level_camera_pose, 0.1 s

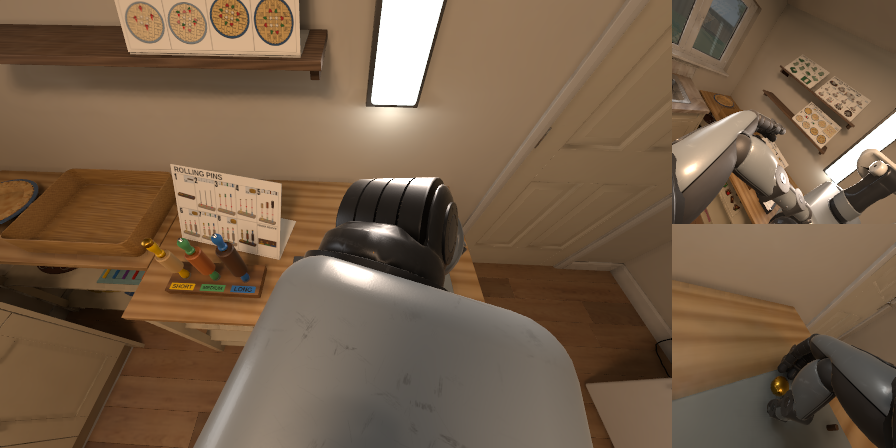R 333 809 617, -1 100 0, 80 0 60, 41, tips 17 17 124, 26 75 125, 6 75 125, -13 40 67. L -206 0 -314, 55 24 80, 82 1 -57, 96, tips 17 13 122, 29 -106 123, 6 -107 125, -18 -107 121. Base. Head -71 54. Camera 835, 0 81 59, 100 0 0
R583702404499600500580500560041t500500500i500500500m500500500r500500500 L448500171555524580582501443096t500500500i500500500m500500500r500500500 B500500500 E500500

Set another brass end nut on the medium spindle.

R583703404499600500580501560042t500500499i500501500r500500499 E501500
